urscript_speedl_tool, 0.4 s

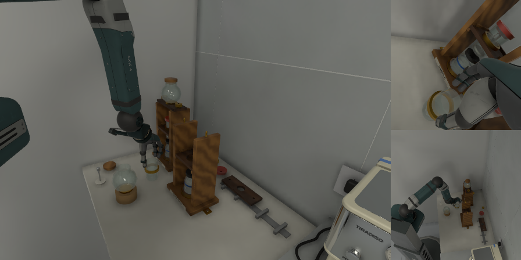R -155 450 707, 0 100 0, 41 0 91, 62, tips 15 8 125, 21 85 126, 4 84 125. Base. Camera 540, 2 41 91, 100 -4 0

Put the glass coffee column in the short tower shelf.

speedl(in_tool([0.000, 0.001, 0.028, 0.00, 0.00, 0.00]), a=5)
rq_move(122)
set_thumb([0.000, 0.007, 0.000])
set_index([0.000, -0.011, 0.000])
set_middle([0.000, -0.014, 0.000])
set_base([0.000, 0.000, 0.000])
